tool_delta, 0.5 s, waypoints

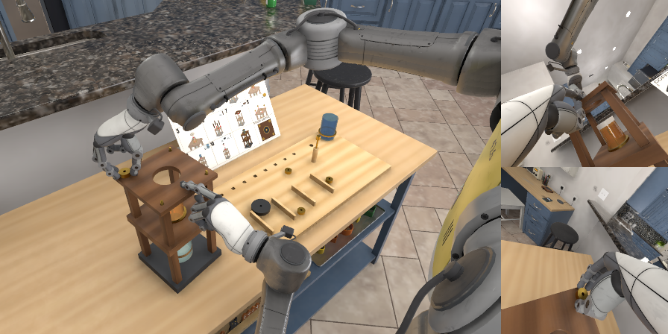R -261 515 582, 1 100 1, -100 1 -5, 22, tips 15 32 134, 26 67 135, 7 74 135, -11 44 71. L -106 585 523, -75 49 44, 43 87 -24, 0, tips 27 -85 102, 31 -119 131, 5 -44 70, -11 -40 63. Base. Camera 836, 2 65 76, 100 -2 0

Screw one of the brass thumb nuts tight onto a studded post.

R500501501499501538478t505544478i496477490m499477490r500500495 L500504503498499501500t500500500i499519504m500500499r500500500 B500500500
